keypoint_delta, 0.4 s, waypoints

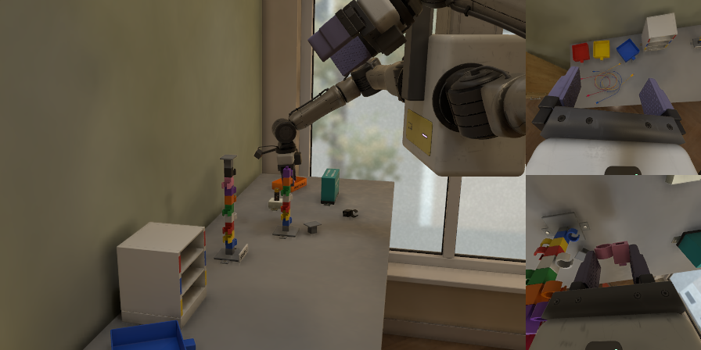R 89 495 1827, 12 99 6, 16 -8 98, 47. L 102 36 829, -76 63 17, 41 26 87, 94. Base. Camera 643, 0 25 97, 100 0 0

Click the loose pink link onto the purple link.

R452443500586472488589472472 B500500500
